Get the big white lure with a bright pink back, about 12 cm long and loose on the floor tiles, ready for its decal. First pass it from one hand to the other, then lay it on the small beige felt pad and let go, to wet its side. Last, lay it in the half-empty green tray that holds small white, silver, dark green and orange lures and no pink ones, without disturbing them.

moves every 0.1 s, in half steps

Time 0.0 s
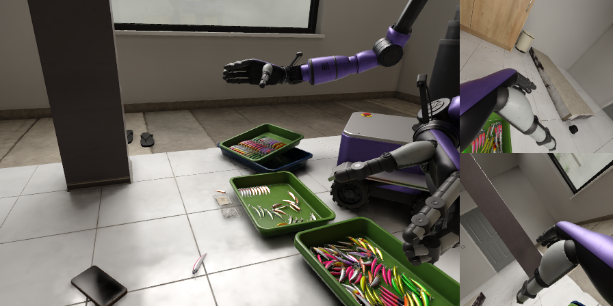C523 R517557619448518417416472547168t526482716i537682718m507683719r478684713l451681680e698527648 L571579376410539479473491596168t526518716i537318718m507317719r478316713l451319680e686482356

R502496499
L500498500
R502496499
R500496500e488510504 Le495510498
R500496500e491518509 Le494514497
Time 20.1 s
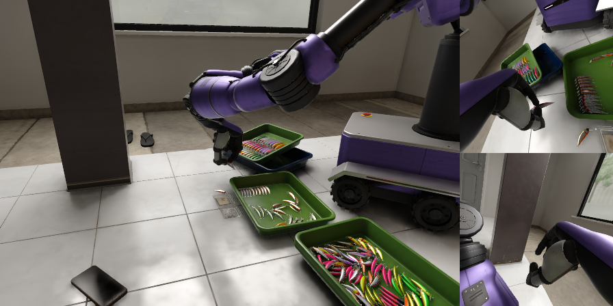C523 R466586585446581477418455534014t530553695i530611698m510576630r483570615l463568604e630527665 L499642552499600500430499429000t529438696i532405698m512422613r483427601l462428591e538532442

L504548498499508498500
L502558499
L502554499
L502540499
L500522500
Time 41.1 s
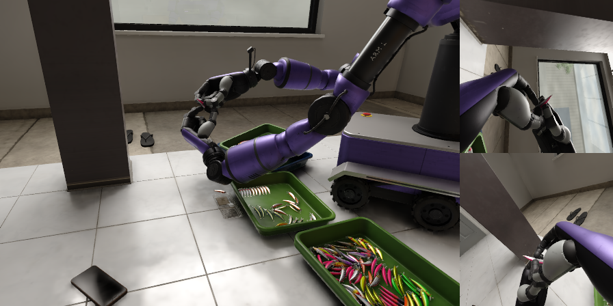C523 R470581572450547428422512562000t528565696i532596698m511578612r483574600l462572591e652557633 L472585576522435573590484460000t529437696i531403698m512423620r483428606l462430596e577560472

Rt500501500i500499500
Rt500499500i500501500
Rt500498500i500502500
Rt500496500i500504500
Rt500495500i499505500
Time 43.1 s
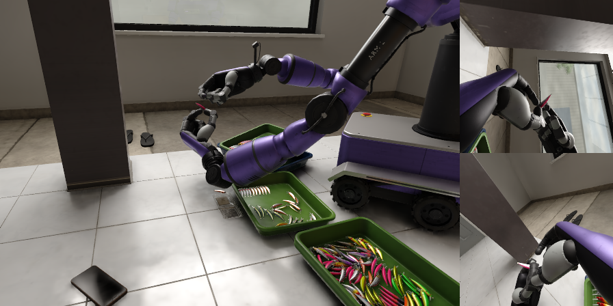C523 R476575581448547429423512563015t529553696i530612698m511576630r483571615l463568604e657558639 L471588572522437574590484460000t529437696i531403698m511423616r483427603l462429594e575559471

R538462554 L493508474485498510500t501496499i501504499m500499498r499499498l501499498
R538462550e521488568 L492504477476498515500m500499498
R533468544 L492502477470498516500m500500498r499499498
R527474538 L491500475468498517500
R520480525 L492500472467496520500e507506428
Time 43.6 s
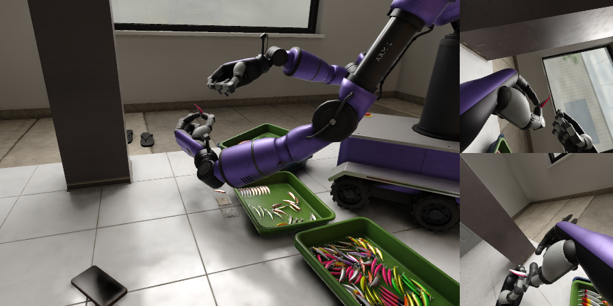C523 R485567593449547428423512563015t529553696i530612698m511576630r483571615l463568604e665558652 L469592567529459587593489464000t529436696i532403699m511422613r482427601l462428592e577561458

R514486518498496501500 L491498471467496520500e503500428
R506492508 L490498469466498518500
L488498470466498518500
L487498466467498520500
L487498464467500520500
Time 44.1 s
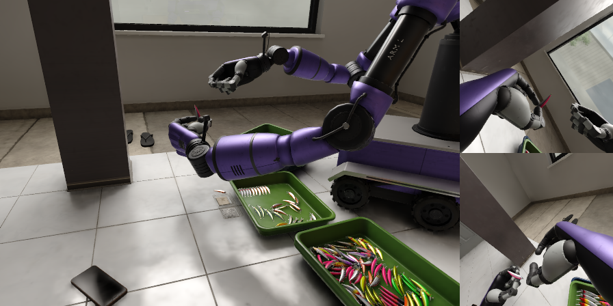C523 R486566595450547427422512562015t529553696i530612698m511576630r483571615l463568604e666556655 L466595559532493594594495468000t529436696i532403699m511422613r482427601l462428592e578561436

L485500460467502520500
R502496499 L485502458467502520500
L484504457467502520500
L484504454467502520500e469464437
L483506450467502520500e465460439
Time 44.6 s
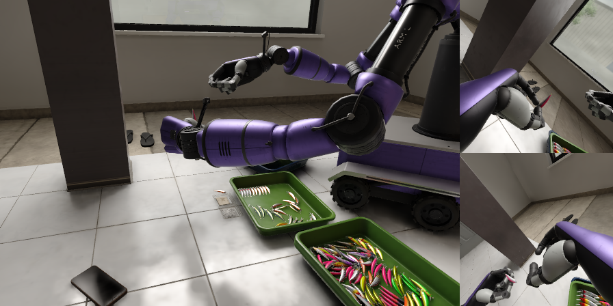C523 R486566595450547427422512562015t529553696i530612698m511576630r483571615l463568604e666556656 L462599548532529590594500466000t529436696i532403699m511422613r482427601l462428592e573553415

L482510446469504519500e465458444
L483512443468504517500e465456451
L485516442466504518500e467454454
L488516439467506520500e467454456
L491522437466508518500
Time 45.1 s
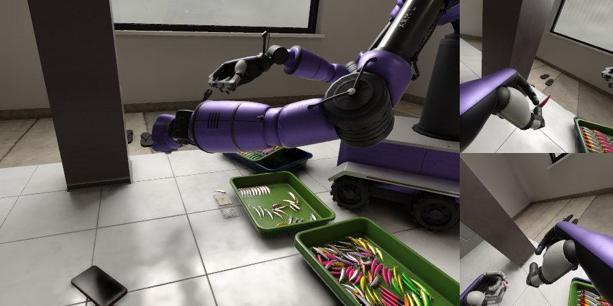C523 R486566595450547427422512562015t529553696i530612698m511576630r483571615l463568604e666556656 L457606531528560575592505462000t529436696i532403699m511422613r482427601l462428592e566539397

L492526434468508517500
L495524435468508517500
L501528434466508518500
L509532436466508518500
L516536437468508517500
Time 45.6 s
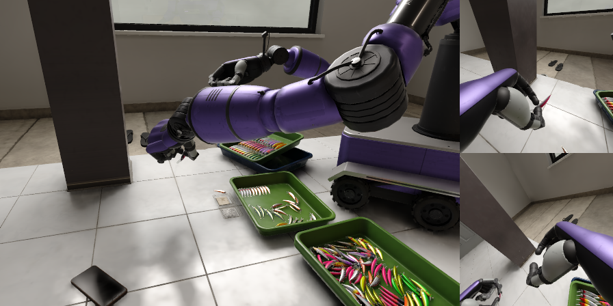C523 R486566595450547427422512562015t529553696i530612698m511576630r483571615l463568604e666556656 L457617512520583551589507454000t529436696i532403699m511422613r482427601l462428592e561526384

L523538440468510517500
L533540444467510515500
L542540448467510515500
L552538454467512515500
L562540460469512514500
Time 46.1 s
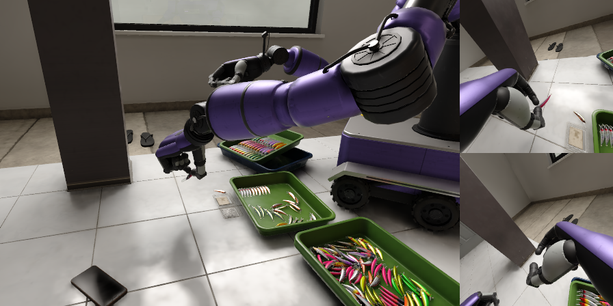C523 R486566595450547427422512561015t529553696i530612698m511576630r483571615l463568604e666556656 L467628495508597523583506445000t529436696i532403699m511422613r482427601l462428592e565519374

L564538468470512512500
L559536471473512510500
L547530473479510507500
L535526472484508504500
L522522477487506500500
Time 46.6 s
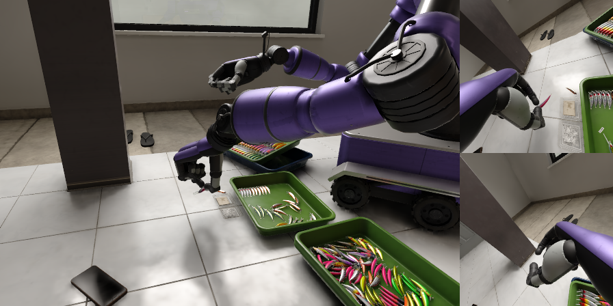C523 R486566595450547427422512562015t529553696i530612698m511576630r483571615l463568604e666556656 L478637485499600503579502438000t529436696i532403699m511422613r482427601l462428592e573521370

L511514483490504498500
L505506493
hold
hold
L500496500500500500500
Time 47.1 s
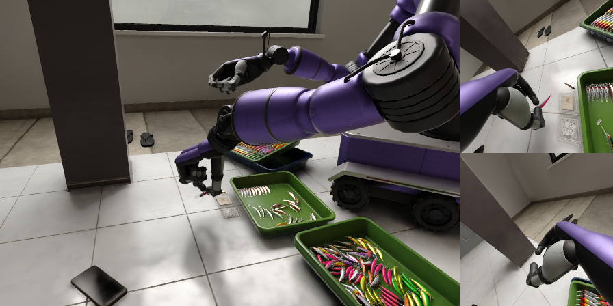C523 R486566595450547427422512562015t529553696i530612698m511576630r483571615l463568604e666557655 L479639484500600500578500437000t529436696i532403699m511422613r482427601l462428592e573521370

hold
L502498499i500504497r500499499l500500499
hold
hold
hold
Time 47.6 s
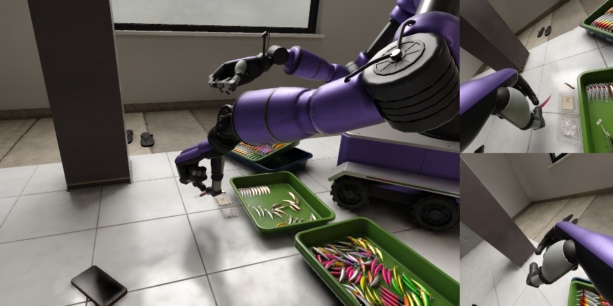C523 R486566595450547427422512562015t529553696i530612698m511576630r483571615l463568604e666557656 L479639484500600500578500437000t529436696i531403698m511422613r482426600l461428591e573521370

hold
L508502507500502500500
L517508516500504500500
L528516528500504500500
L535518536501506502500
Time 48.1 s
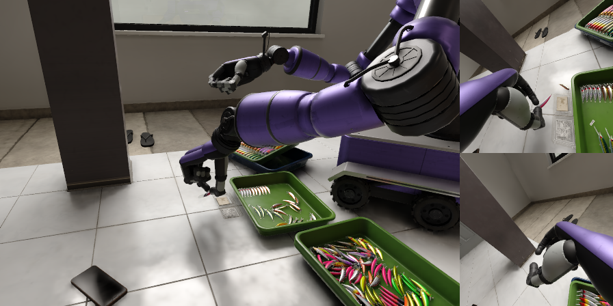C523 R486566595450547427422512562015t529553696i530612698m511576630r483571615l463568604e666557656 L483641488501600500576499435000t529436696i531403698m511422613r482426600l461428591e573523371

L539524538499508503500
L537528535500508500500
L527536524500506500500
L513540511501504502500
L506534503
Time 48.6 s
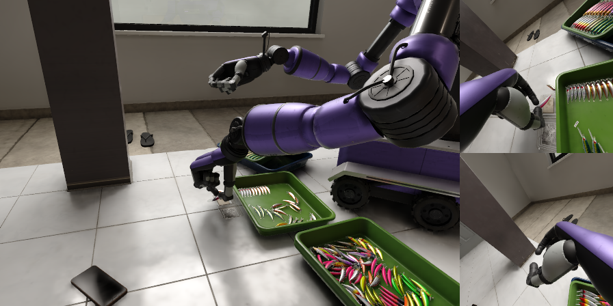C523 R486566595450547427422512562015t529553696i530612698m511576630r483571615l463568604e666557656 L490651495500600499572499431000t529437696i531403698m511422613r482426600l461428591e576531376

L502526499
L500516500
L499512498
L499504498
hold
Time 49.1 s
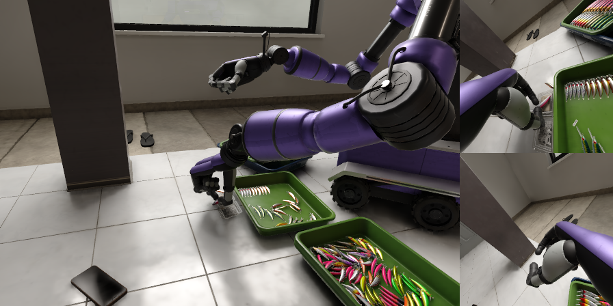C523 R486566595450547427422512562015t529553696i530612698m511576630r483571615l463568604e666556655 L490655495500600499572500431000t529437696i531403698m511422613r482426600l461428591e577533378

L502500499500500500500
hold
hold
hold
hold
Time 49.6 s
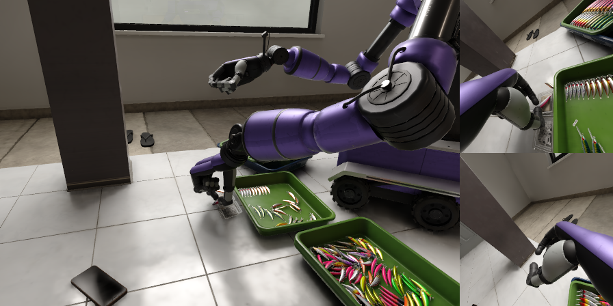C523 R486566595450547427422512562015t529553696i530612698m511576630r483571615l463568604e666557655 L490655495500600499572500431000t529437696i531403698m511422613r482426600l461428591e577533378

hold
hold
hold
hold
hold
